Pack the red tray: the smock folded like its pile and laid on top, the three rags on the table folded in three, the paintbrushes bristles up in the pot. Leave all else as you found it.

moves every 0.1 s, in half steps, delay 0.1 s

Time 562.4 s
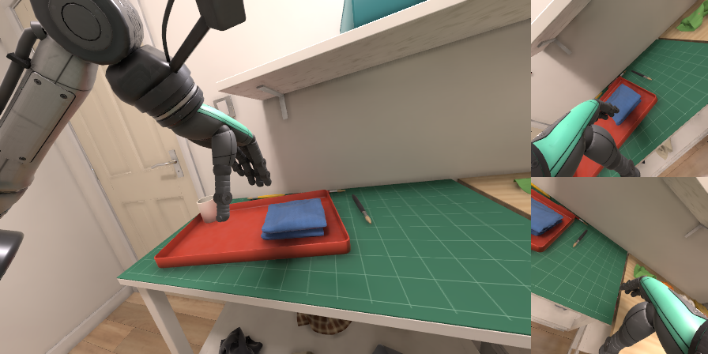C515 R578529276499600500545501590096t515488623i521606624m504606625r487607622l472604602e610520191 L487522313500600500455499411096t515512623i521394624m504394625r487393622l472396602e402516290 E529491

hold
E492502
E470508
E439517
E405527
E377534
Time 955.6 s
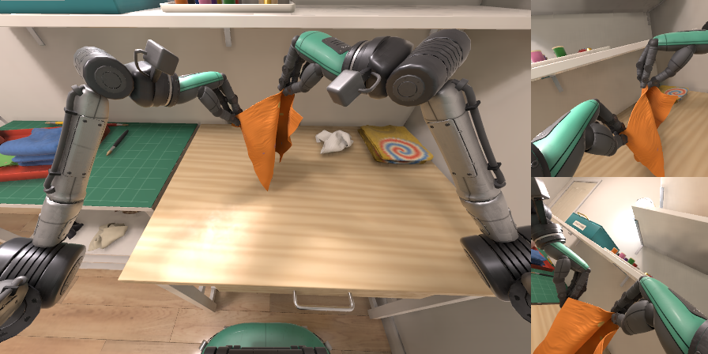C547 R510535344460574554457433560000t514537624i521547625m505548624r488547622l472549609e595571272 L482549342549585519464539415000t515460624i522450626m507452625r487453622l473451609e407576269 E500536

R504510496498516498500 L486474501531488512500
R504508496498516498500 L488474501531488510500
R504508496498516498500 L488476501531488510500
R504508496498516498500 L488476501529488511500
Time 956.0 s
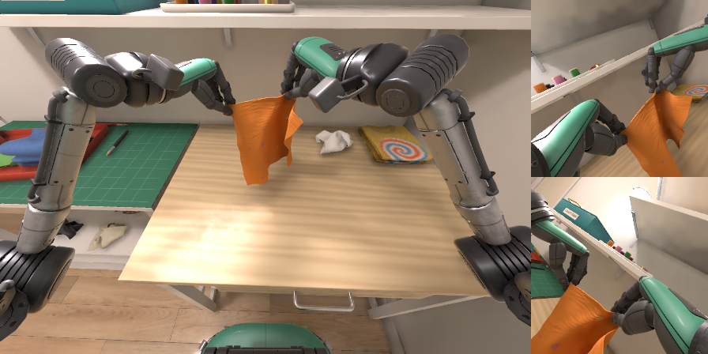C547 R511537344468575557463434566000t514537624i521547625m505548624r488547622l472549609e593572272 L479543343538583541467554422000t515460624i522450626m507452625r487453622l473451609e404576267 E500536

R502510496498516498500 L488474501529488513500
R502508496498516498500 L488476501529488511500
L492484500518492507500
R502502498498504500500
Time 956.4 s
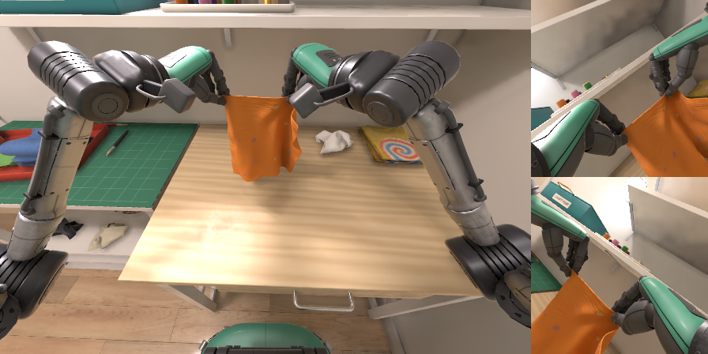C547 R511538343474576559470436570000t514538624i521548625m505548624r488547622l472549609e591573273 L477539343527577558468564430000t516460624i522449626m507452625r487453622l473451609e403576266 E500536

hold
hold
hold
hold
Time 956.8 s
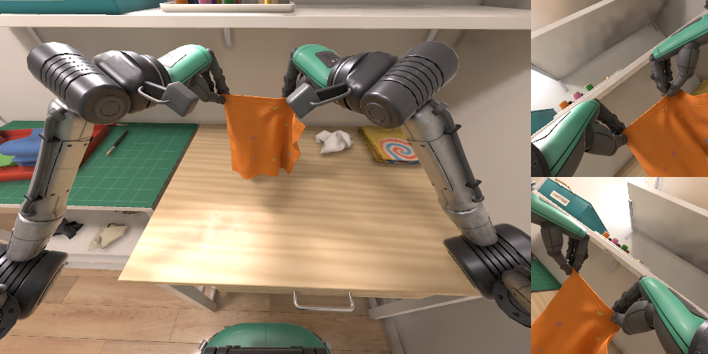C547 R511539343475577559470436571000t514538624i521548625m505548624r488547622l472549609e591573273 L477539343527577558468564431000t516460624i522449626m507452625r487453622l473451609e403576266 E500536

hold
hold
hold
hold
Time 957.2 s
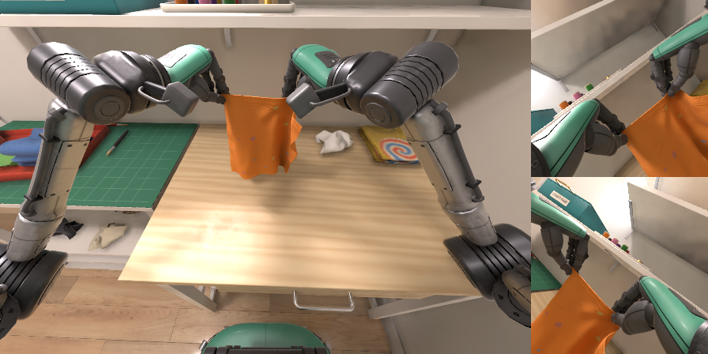C547 R511539343475577559470436571000t514538624i521548625m505548624r488547622l472549609e591573273 L477538343527577558468564431000t516460624i522449626m507452625r487453622l473451609e403576266 E500536

hold
hold
hold
hold
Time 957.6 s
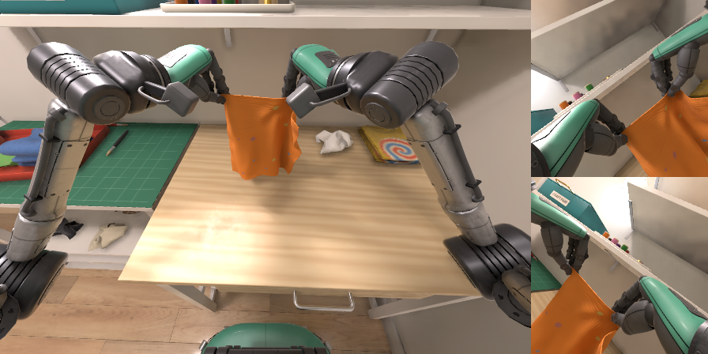C547 R511539343475577559470436571000t514538624i521548625m505548624r488547622l472549609e591573273 L477538343527577558468564431000t516460624i522449626m507452625r487453622l473451609e403576266 E500536

hold
hold
hold
hold
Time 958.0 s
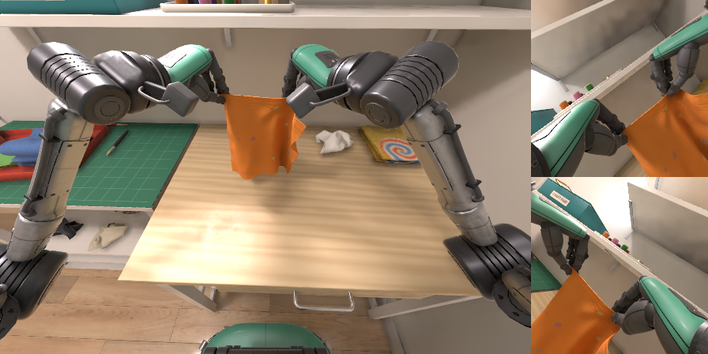C547 R511539343475577559470436571000t514538624i521548625m505548624r488547622l472549609e591573273 L477538343527577558468564431000t516460624i522449626m507452625r487453622l473451609e403576266 E500536

hold
hold
hold
hold
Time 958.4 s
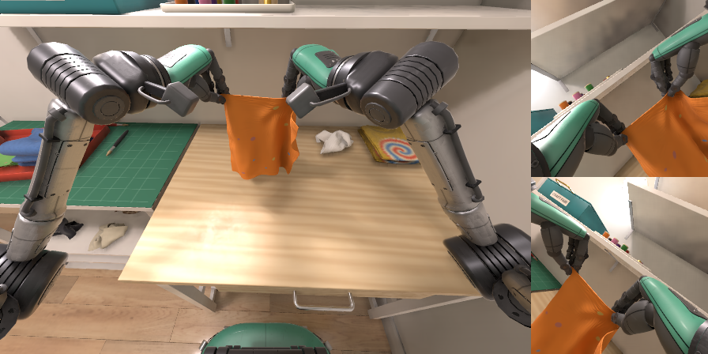C547 R511539343475577559470436571000t514538624i521548625m505548624r488547622l472549609e591573273 L477538343527577558468564431000t516460624i522449626m507452625r487453622l473451609e403576266 E500536

hold
hold
hold
hold
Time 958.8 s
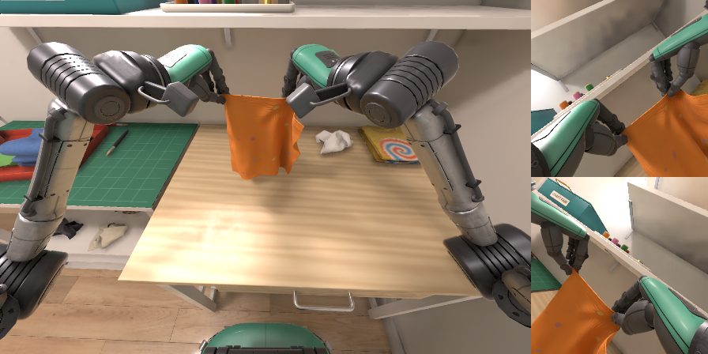C547 R511539343475577559470436571000t514538624i521548625m505548624r488547622l472549609e591573273 L477538343527577558468564431000t516460624i522449626m507452625r487453622l473451609e403576266 E500536

Rt503525490i498487494m500494498
Rt503519493i499490496m500496499
Rt502515495i498492497m500497499
Rt501512496i497493497
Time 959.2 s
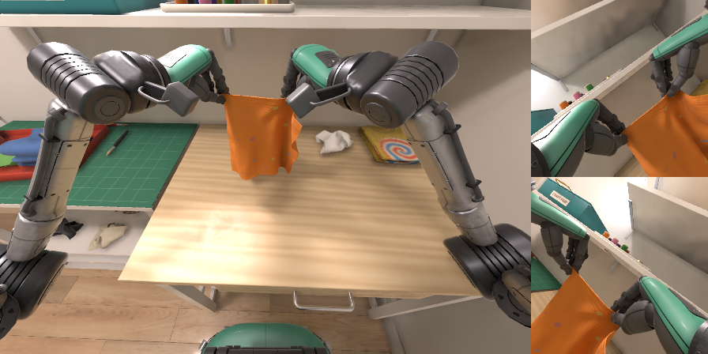C547 R511539343475577559470436571000t515538625i523548625m505549626r488547622l472549609e591573273 L477538343527577558468564431000t516460624i522449626m507452625r487453622l473451609e403576266 E500536

Rt501510497i498494498
Rt501509498m500497499
Rt501508498i499494498m500498499
Rt501507498i499494498
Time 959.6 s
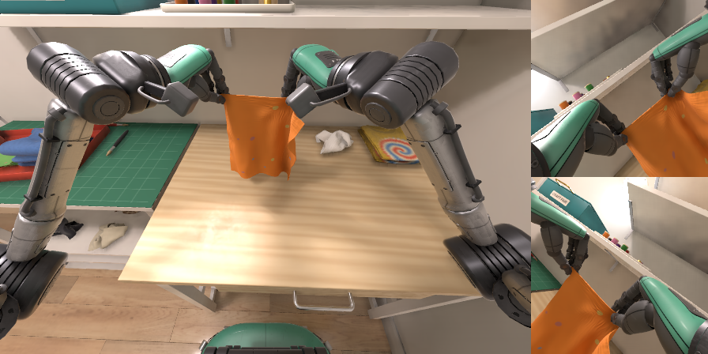C547 R511539343475577559470436571000t515537625i522550626m504549626r488547622l472549609e591573273 L477538343527577558468564431000t516460624i522449626m507452625r487453622l473451609e403575266 E500536

R504498500
R510498499500502500500t500506498i499494498
R514500499
R518500499500502498500t500506498i499495498
